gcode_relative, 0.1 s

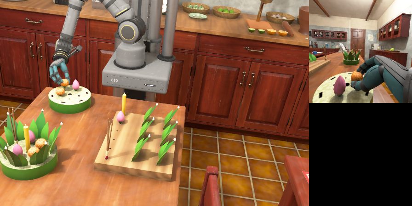R 332 -211 81, 57 57 -59, 82 -44 37, 26, tips 13 18 105, 17 56 105, 3 57 105. Camera 1451 230 678, -87 -6 -49, -12 99 9

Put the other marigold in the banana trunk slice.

G91 G1 X-0.2 Y0.7 Z-5.0 A0.0 B0.0 C0.0 S11.3
